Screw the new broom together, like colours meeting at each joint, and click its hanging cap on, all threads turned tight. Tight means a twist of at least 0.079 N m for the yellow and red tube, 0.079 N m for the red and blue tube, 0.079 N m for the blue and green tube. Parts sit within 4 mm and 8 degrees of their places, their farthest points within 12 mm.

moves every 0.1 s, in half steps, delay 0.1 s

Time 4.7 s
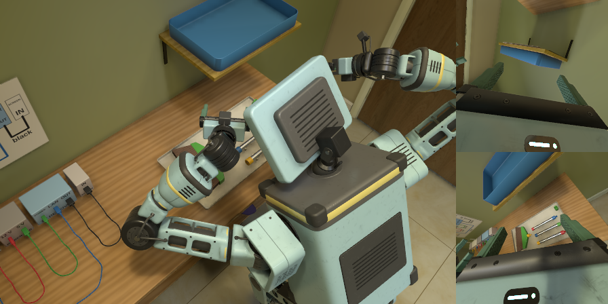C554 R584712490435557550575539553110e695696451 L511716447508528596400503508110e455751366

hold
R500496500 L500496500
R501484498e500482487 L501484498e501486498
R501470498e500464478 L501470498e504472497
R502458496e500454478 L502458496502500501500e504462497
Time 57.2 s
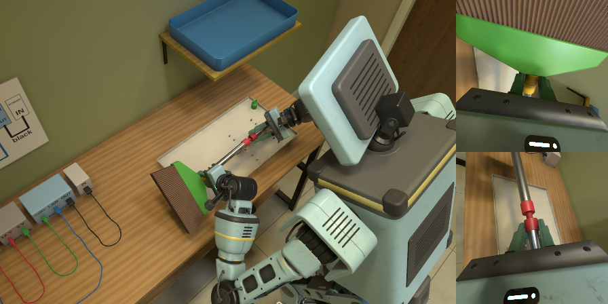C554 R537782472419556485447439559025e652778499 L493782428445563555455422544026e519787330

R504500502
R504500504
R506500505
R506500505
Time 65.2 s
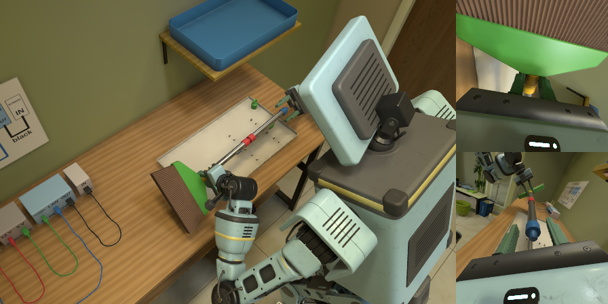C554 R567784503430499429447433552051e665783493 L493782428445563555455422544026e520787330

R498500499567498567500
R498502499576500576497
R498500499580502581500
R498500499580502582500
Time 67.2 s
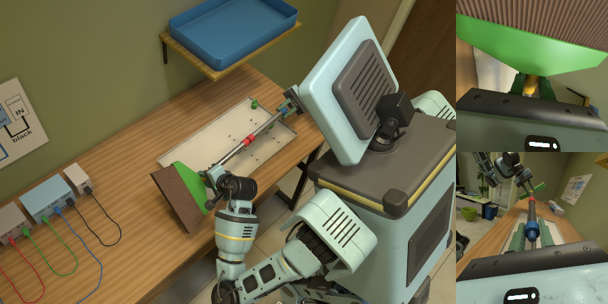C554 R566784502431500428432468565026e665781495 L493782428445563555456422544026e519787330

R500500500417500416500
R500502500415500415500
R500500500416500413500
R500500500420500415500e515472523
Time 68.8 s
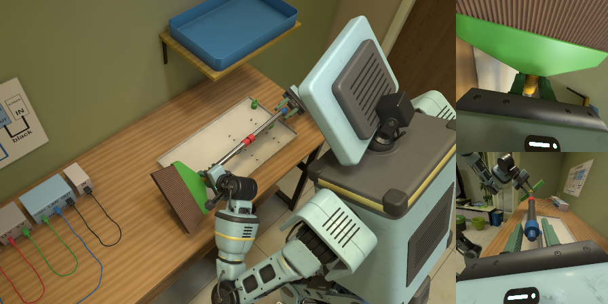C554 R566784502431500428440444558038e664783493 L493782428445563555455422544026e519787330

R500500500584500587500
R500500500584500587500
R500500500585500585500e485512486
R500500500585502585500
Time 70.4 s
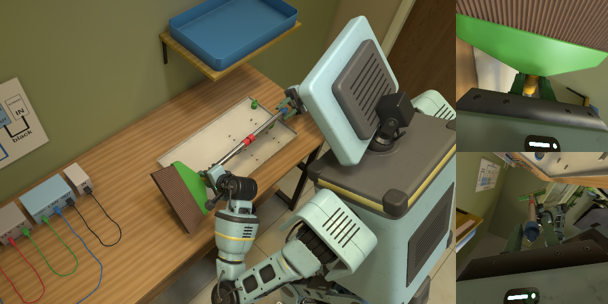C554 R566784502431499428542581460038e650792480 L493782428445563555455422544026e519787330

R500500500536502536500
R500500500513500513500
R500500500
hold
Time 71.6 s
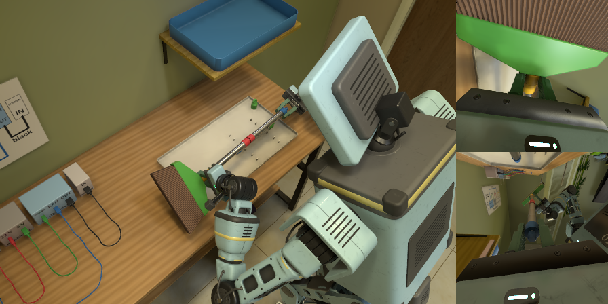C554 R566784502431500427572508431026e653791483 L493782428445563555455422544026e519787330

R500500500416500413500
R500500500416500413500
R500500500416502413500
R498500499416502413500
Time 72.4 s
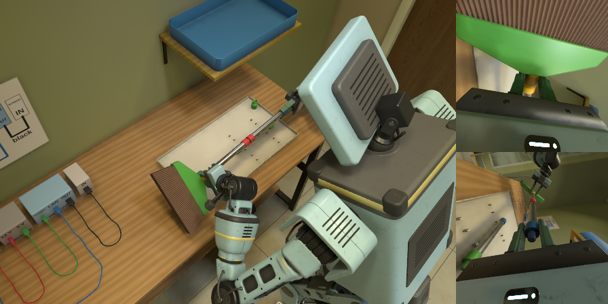C554 R566784502431499428492401509026e660787489 L493782428445563555455422544026e519787330

R500500500417500411500
R500500500416498413500
R500500500418498414500
R498500499418500414500
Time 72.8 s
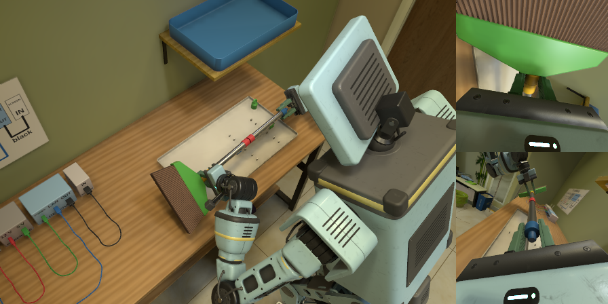C554 R566784502431499427439447559026e664783493 L493782428445563555455422544026e520787330

R500500500416500413500
R500500500416500413500
R499500502416500413500e515474523
R500500500416500413500
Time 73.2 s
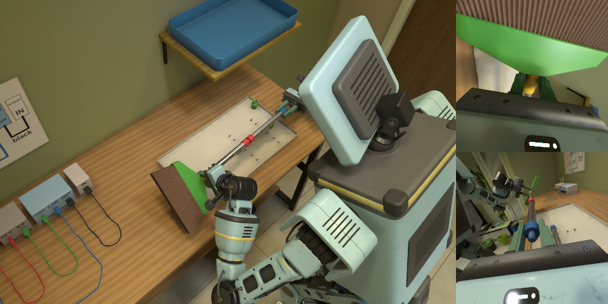C554 R566784502431499427429522567026e666780496 L493782428445563555456422544026e519786330

R500500500420502415500
R500502500427502423500
R499502502445502441512
R499502502488502487500
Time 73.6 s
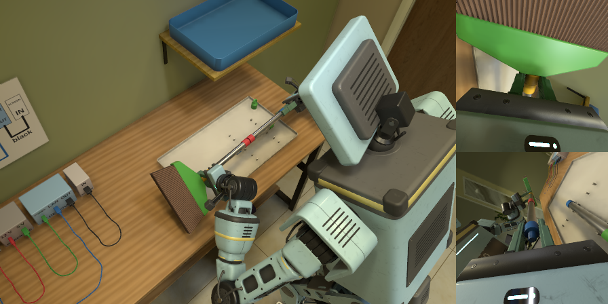C554 R566784502431499428466588531036e669774501 L493782428445563555456422544026e519787330

R500498500536502536500
R501500498567502567500
R500500500580502581500e492518485
R500500500583500584500
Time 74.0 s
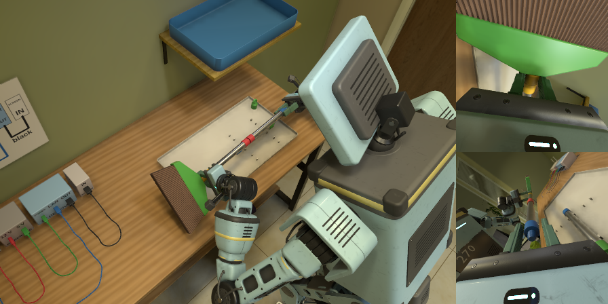C554 R566784502431499428437549560038e668777498 L493782428445563555455422544026e520787330

R500500500585500585500
R500502500584502587500
R500500500584502587500
R500500500583500584500
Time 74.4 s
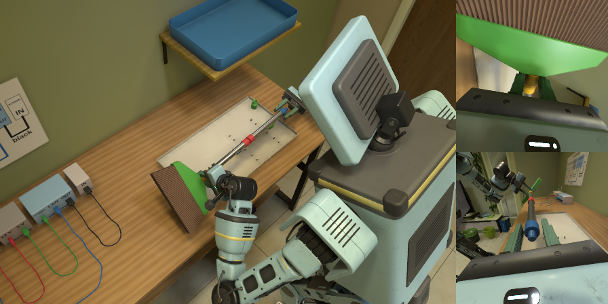C554 R566784502430499428433464565038e665782494 L493782428445563555455422544026e520786330

R500498500585500585500e485516486
R498500499584500587500
R499500497584500587500
R501498498584502587500
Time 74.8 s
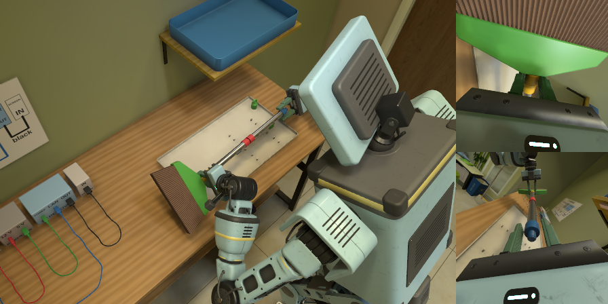C554 R566784502431499428478405522038e661786490 L493782428445563555455422544026e519787330

R500498500584502587500
R500500500585502585500
R500500500585500585500e486508488
R500500500585500585500
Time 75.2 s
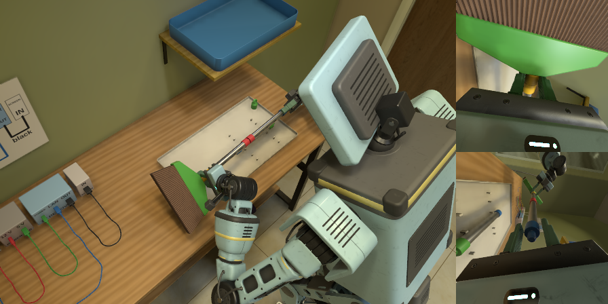C554 R566784502431500428539416463038e658789486 L493782428445563555455422544026e519787330

R500500500584500587500
R500500500582502586500
R500500500582502586500
R500500500585502585500
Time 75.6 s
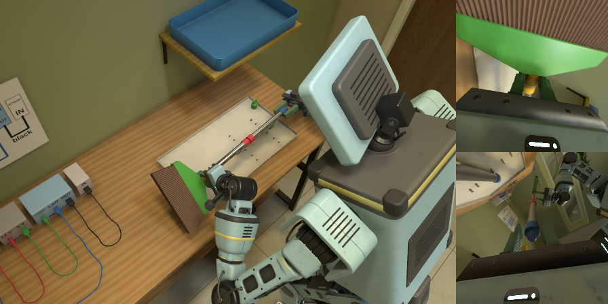C554 R566784502431499428570477433038e655791483 L493782428445563555455422544026e520787330

R500500500585502585500
R500500500585500585500
R500500500583500584500
R500498500573500577500
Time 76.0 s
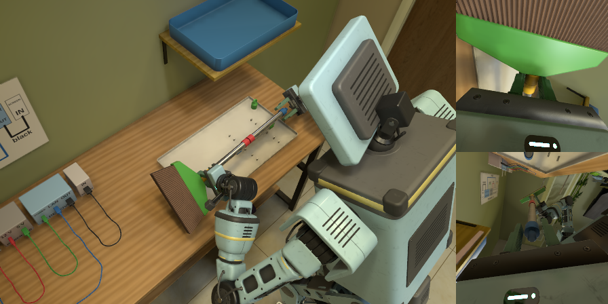C554 R566784502431499428552569450038e650792480 L493782428445563555455422544026e520787330

R500500500561502562500
R500500500536502536500
R500500500513500513500
hold
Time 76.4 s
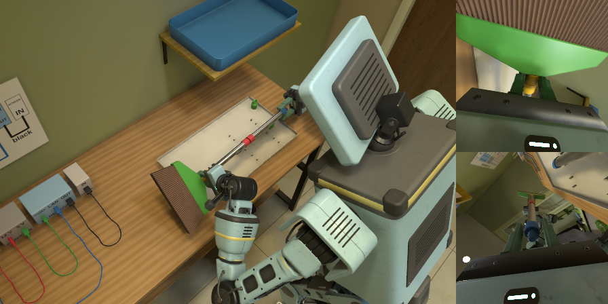C554 R566784502431499428527593473038e648793479 L493782428445563555455422544026e520787330

hold
R500500500475500474485
R501500498450500448500e515496510
R501500498432500430500
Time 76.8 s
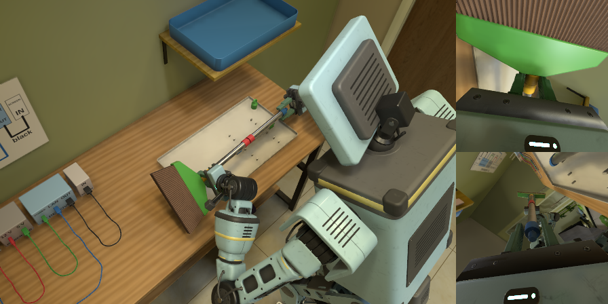C554 R566784502431500428543580458026e650793480 L493782428445563555455422544026e520787330

R500500500421498420500
R500500500417498416500
R500498500415500415500
R500498500416500413500
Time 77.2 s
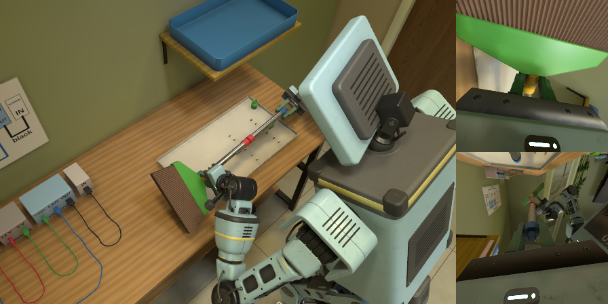C554 R566784502431499428572508431026e653791482 L493782428445563555455422544026e520786330

R500500500416500413500
R499500502416500413500
R500500500416502413500
R500500500416502413500e523490516
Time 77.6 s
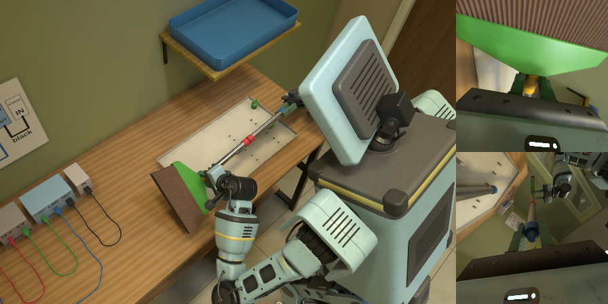C554 R566784502431499427550428453026e656789485 L493782428445563555455422544026e520787330

R500502500416500413500
R499502502418500414500
R500500500418500414500
R500500500416500413500
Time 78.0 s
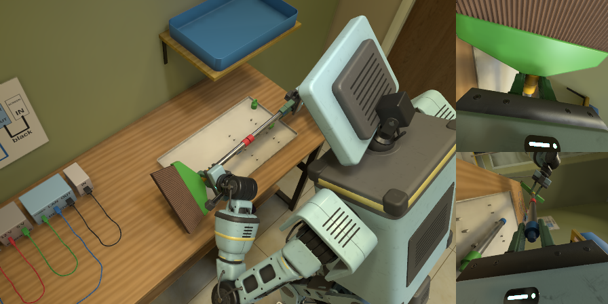C554 R566784502431499427492401509026e660787489 L493782428444563555455422544026e520787330

R500500500416500413500
R500500500416500413500e521480521
R500500500416500413500
R500500500416500413500
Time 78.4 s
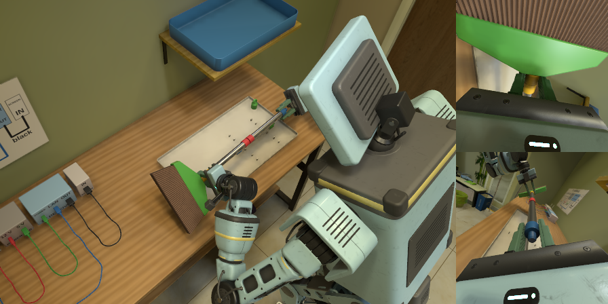C554 R566784502431499428439447559026e664783493 L493782428444563555456422544026e520786330

R500502500416498413500
R500500500418500414500
R500500500418500414500
R500500500416500413500
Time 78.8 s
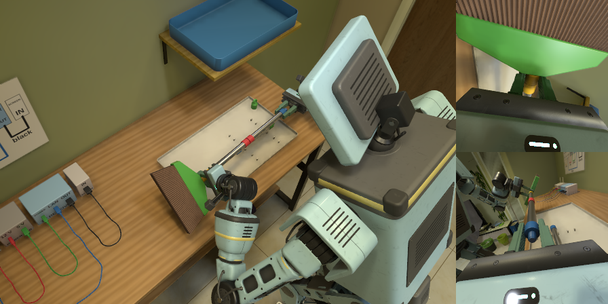C554 R566784501431499427431532565026e666779497 L493782428445563555456422544026e519786330

R497500501417500416500e513474522
R499500502427502423500
R500500500445502441512
R500500500490502488500
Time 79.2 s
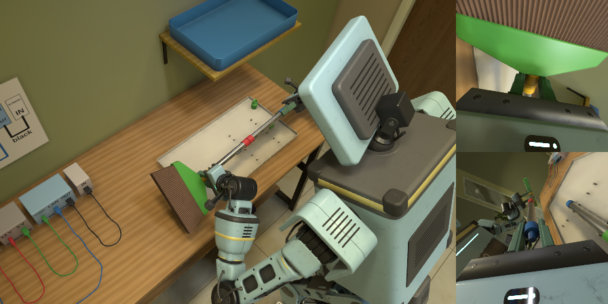C554 R566784501431499427462586535026e668775500 L493782428445563555456422544026e519787330

R500502500536502536500
R500500500565502566500
R500500500579502580500
R500500500585502585500
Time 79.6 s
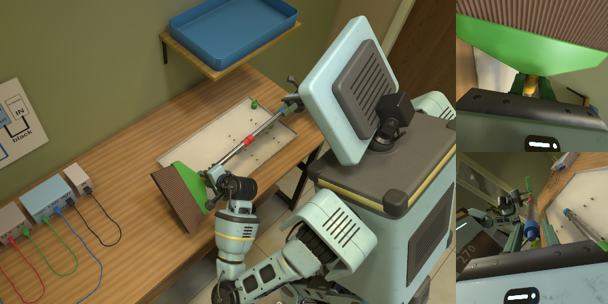C554 R565784502431499428437550560038e667778498 L493782428445563555455422544026e520787330

R500500500585502585500e489520481
R500500500584502587500
R500500500584500587500
R500500500585500585500
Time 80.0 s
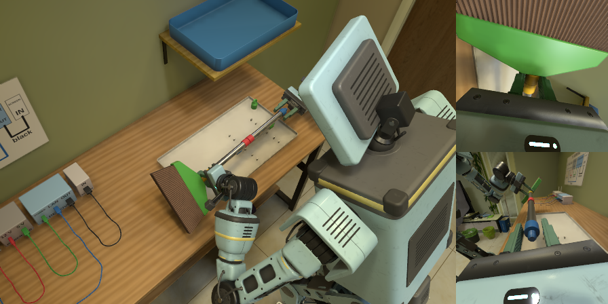C554 R566784502431499428433464565038e664783493 L493782428445563555455422544026e520786330

R500498500585500585500
R501500498584500587500e486516484
R500500500584502587500
R500500500582502586500
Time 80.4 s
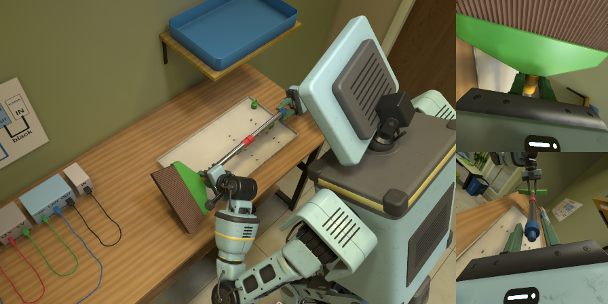C554 R566784502431499428478405522038e661786489 L493782428445563555455422544026e520787330

R500500500584500587500
R498500499585500585500
R500500500585502585500
R500500500584502587500
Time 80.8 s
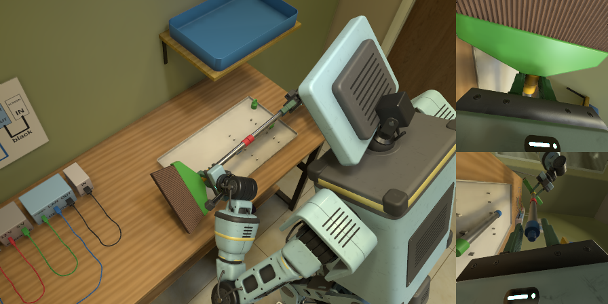C554 R565784502431500428539416463038e657789485 L493782428445563555455422544026e519787330

R500500500584500587500e486508488
R500498500585500585500
R500498500585502585500
R501500498584502587500
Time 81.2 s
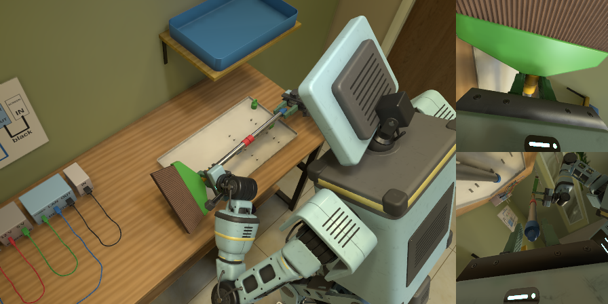C554 R565784502431500428572489431038e653791483 L493782428445563555455422544026e519787330

R501500498584500587500
R500500500585500585500
R499500502581502583500
R500500500574502575500
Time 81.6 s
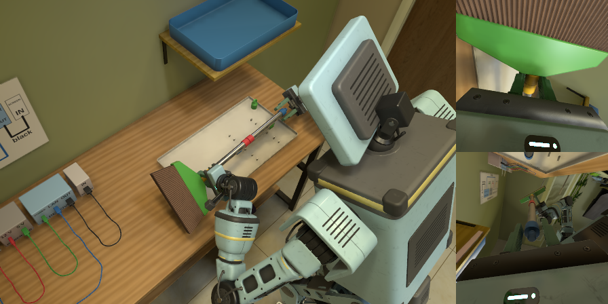C554 R566784501431499428552569450038e650793480 L493782428445563555455422544026e519787330

R500500500561502562500
R500498500535500538500
hold
R500500500502500501500
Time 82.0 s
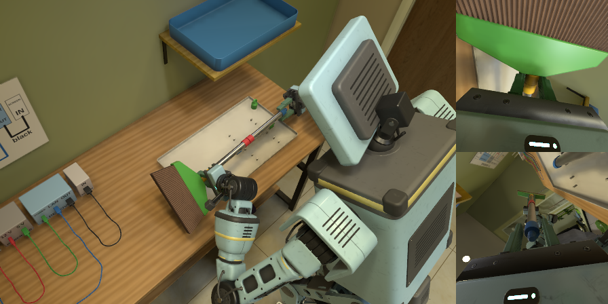C554 R566784502431499428527592473038e648793479 L493782428445563555455422544026e519787330

hold
R500500500496500496483
R500500500477500475500
R500500500453498452500
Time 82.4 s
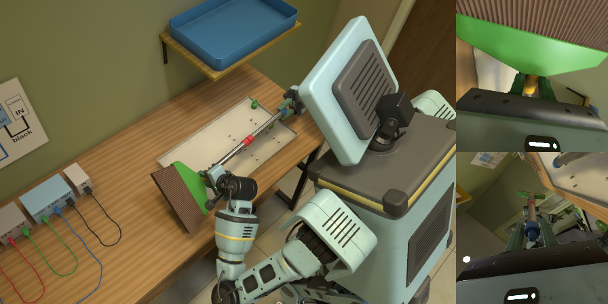C554 R565784502431499428530591470027e648793479 L493782428445563555455422544026e519787330

R501500498434498431500
R500500500421500420500e519494512
R500500500417500416500
R500500500416500413500
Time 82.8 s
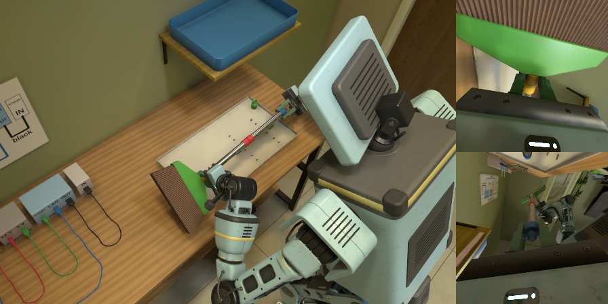C554 R566784501431499427569530434026e652792481 L493782428445563555456422544026e519787330

R500498500416500413500
R498500499416502413500
R497500501416502413500
R499500502416502413500
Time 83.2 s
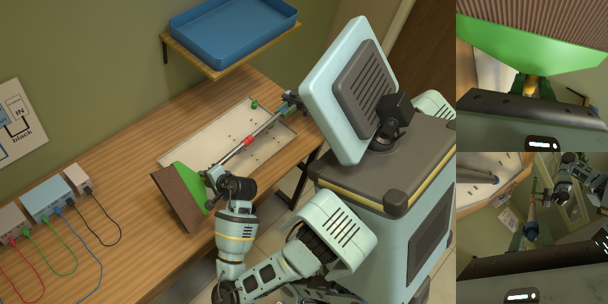C554 R565784501432499427561445443026e655790484 L493782428445563555455422544026e520787330

R499500502416502413500
R500502500418502414500e526490515
R500502500418502414500
R500502500417502411500
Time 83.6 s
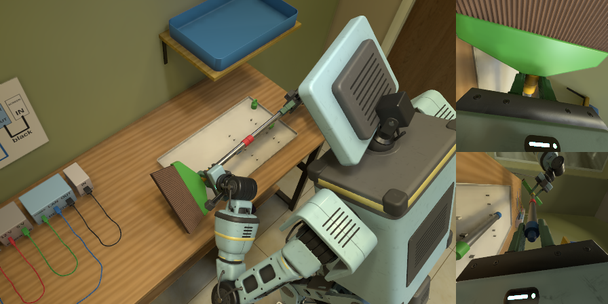C554 R565784501431498427508401494026e659788488 L493782428445563555455422544026e519787330

R497500501417500411500
R500500500419500412500
R500500500418500414500
R500502500418500414500
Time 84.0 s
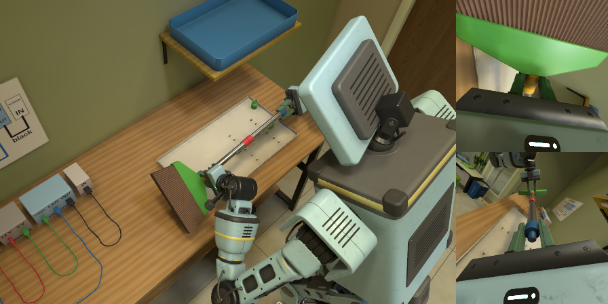C554 R565784501431499428449429549026e662785491 L493782428445563555456422544026e519787330

R500500500416500413500e518476522
R500500500418500414500
R499500502429500424500
R499502502440502436500
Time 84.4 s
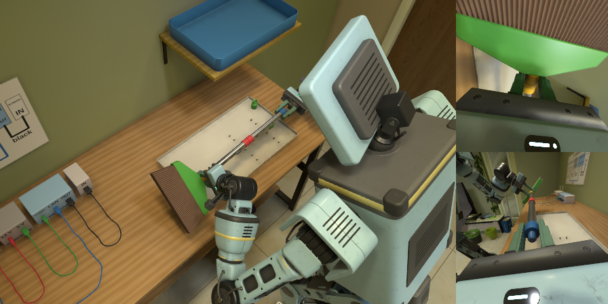C554 R565784501431500427427505569027e665780495 L493782428445563554455423545026e520786330

R500500500512500513500 L500498500
hold
R501500498517500520500
hold
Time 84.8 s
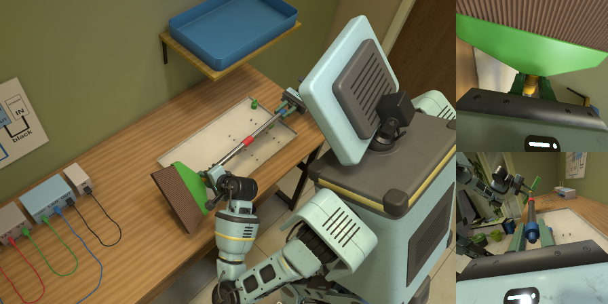C554 R565784501431500428428497569026e665781495 L493782427444562555456422544026e520786330

hold
R500500500487498487500 L500498500502500496500
R501498498475498474500
R503500499472500475500
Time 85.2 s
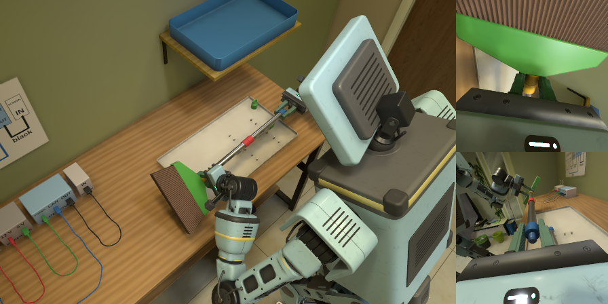C554 R565784501431500427427506569026e665781495 L493782427445563554455423545026e520786330

R503500499480500481521
R502500501489500490500 L502498501503500499500
hold
R500500500498500499500
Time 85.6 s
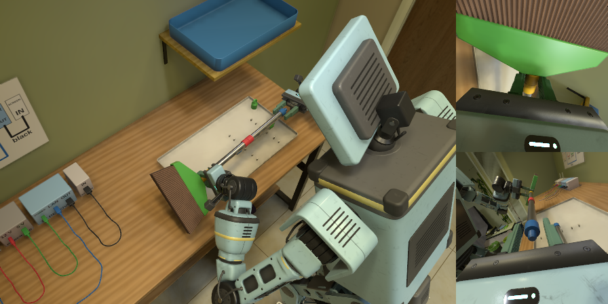C554 R565784501431500427429522567047e666780496 L493782428445563555455422544026e520786330

R500500500 L500498500500500500500
R503500504
R509500509
R518502518503500499500 L501498498
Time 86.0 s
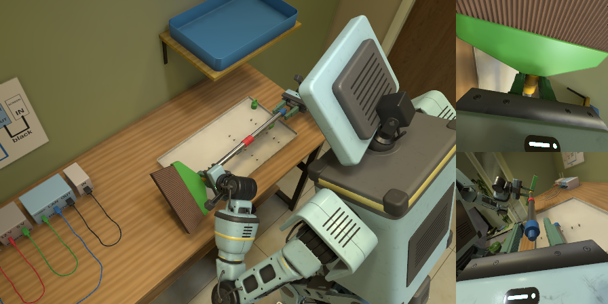C554 R566784501431500427429523567047e666780496 L493782428445563555455422544026e520786330

R521504524505500498500 L497498496
R506512519515500492500 L492498489
R483522503528498485500 L483498480
R449532477540498478500 L466498465499502497500
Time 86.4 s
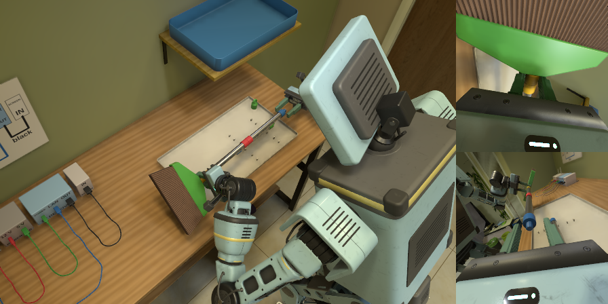C554 R567787505432512428430519569047e666777499 L491782425445563555455422544026e519785327

R421540456550498471500e462474526 L449498450e486464435
R406544446554496469500e442472527 L442496442e488454422
R406544446554496469500 L437496437501502498500e493448420
R412544447545496473500 L435496434499502497500
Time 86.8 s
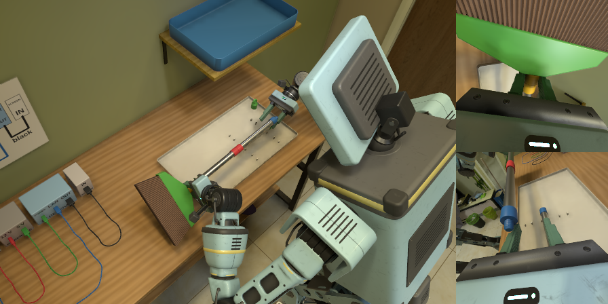C554 R551795496439547436431509572047e659773503 L481782415447564555455423545026e517779316

R424544455537496480500 L431496432499500497500
R436548463525498486500 L433496433499500497500
R448542470516500490500 L436496436
R462534477510500494500 L440496441498500499500
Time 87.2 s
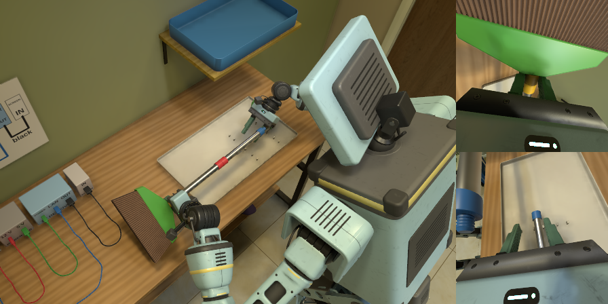C554 R534805486449569449430501571047e639770502 L465781399449566555453425546026e518766298

R474524485506498496500 L446496446e505466467
R486514493 L460496460499500497500
R495506497 L473498473
L487498487
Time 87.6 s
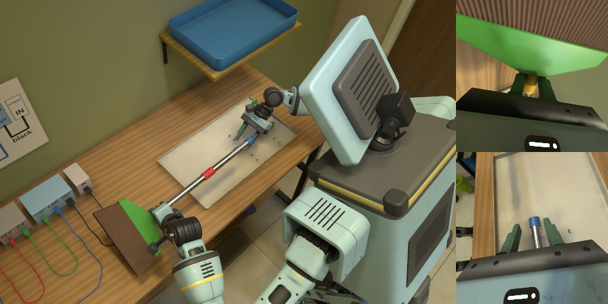C554 R530809484451572450429500571047e634770500 L456781390450567555452426547026e519761294

L496498496
hold
hold
hold
hold
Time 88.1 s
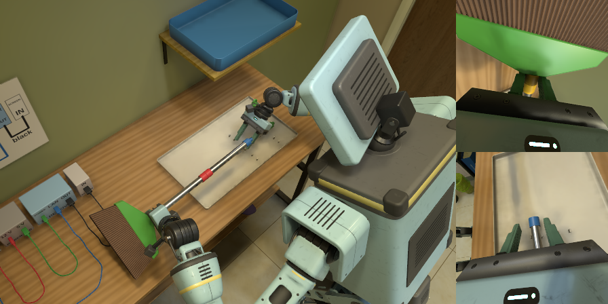C554 R531809484451571450429500571047e634770500 L455781389450567555452426547026e519760293

hold
R497504496
R494512495500502500497 L500498500
R486526488
R481536484500502500500
R485538486500502500497
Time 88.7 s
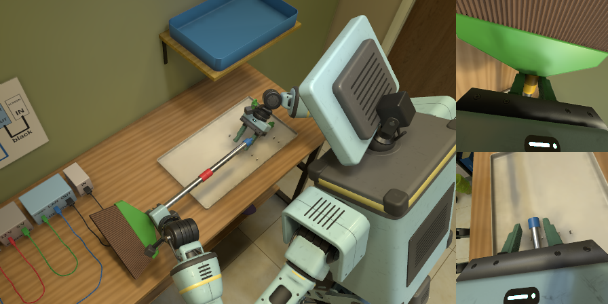C554 R528813482450571451430500571044e632772497 L455781389450567555452426547026e519760293

R492532494500502500496
R498522499
R500512500
hold
